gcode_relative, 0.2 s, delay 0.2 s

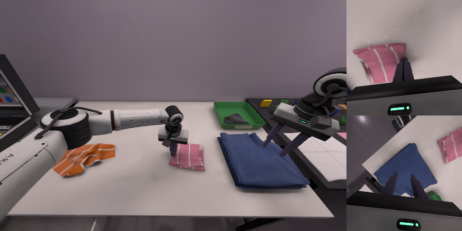R 410 -382 1002, 0 0 -100, 71 70 0, 46. L 492 -1 836, 1 0 -100, 16 99 0, 2. Base. Head 0 40. Camera 155 0 1376, 77 0 -64, 0 -100 0

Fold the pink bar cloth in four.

T2 G91 G1 X-0.1 Y0.1 Z2.4 A0.0 B0.0 C0.0 S14.1
